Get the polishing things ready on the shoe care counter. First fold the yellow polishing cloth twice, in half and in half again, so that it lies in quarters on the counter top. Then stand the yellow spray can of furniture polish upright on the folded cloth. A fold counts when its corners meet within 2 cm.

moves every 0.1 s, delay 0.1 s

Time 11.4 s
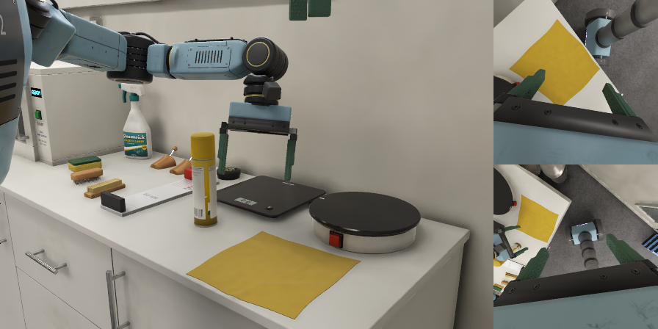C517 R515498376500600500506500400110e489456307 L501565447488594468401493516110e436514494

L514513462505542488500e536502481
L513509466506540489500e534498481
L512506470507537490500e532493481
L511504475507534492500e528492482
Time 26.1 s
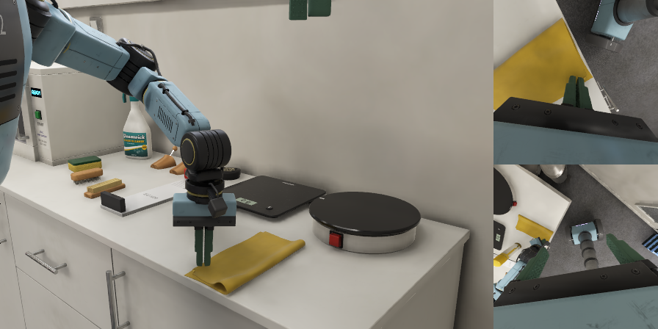C517 R515498375500600500506500400110e489456307 L476605442495600500401495487003e435518494

L502509501
L501508500
L501506500
L500503500
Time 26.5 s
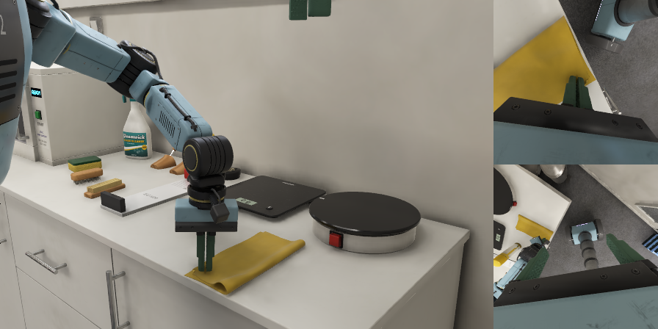C517 R515498376500600500506500400110e489456307 L477608443494600499401494487003e435520493

L500502500
hold
L499502500500500500506
L497502499
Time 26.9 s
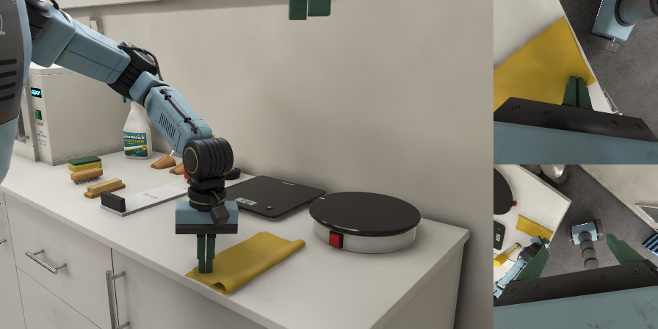C517 R514498375500600500506500400110e489456307 L477609443495600499401495487003e436520493

L495501499500500500509
L494502499
L495502500500500500507
L495502500
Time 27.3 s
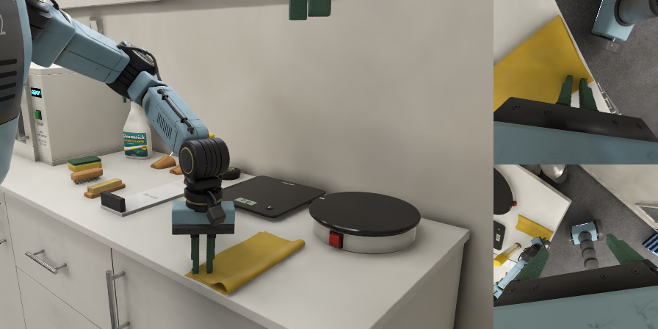C517 R514498375500600500506500400110e489456307 L475609442495600499401495487020e435520493

L496502500500500501507
L495501500
L496502500500500500507
L496502500
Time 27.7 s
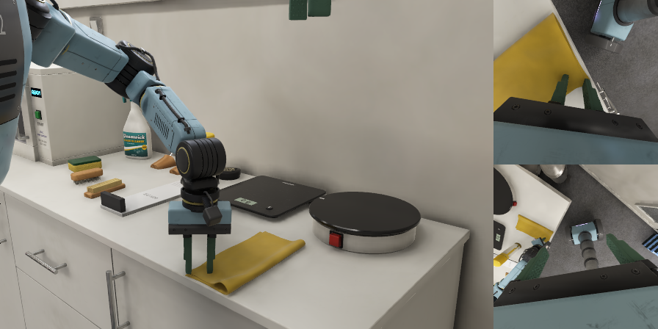C517 R515498375500600500506500400110e489456307 L474609442495600499401495487034e434520493

hold
hold
hold
L498496500500500502500
L498490500
